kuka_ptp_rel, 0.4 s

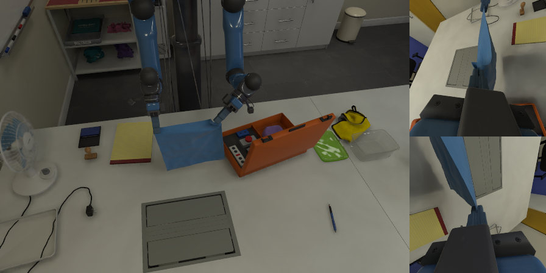R joints 0 22 118 0 -108 -90, 600 -215 320, 53 0 -85, 85 0 53, 2. L joints 0 19 109 48 -93 -85, 586 47 323, 36 -74 -56, -85 -1 -53, 2. Torso joints 701. Base. Camera 1445 -150 1182, -67 11 -74, 17 99 0

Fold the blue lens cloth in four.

R: GRIP(1.7)
L: GRIP(0.0)
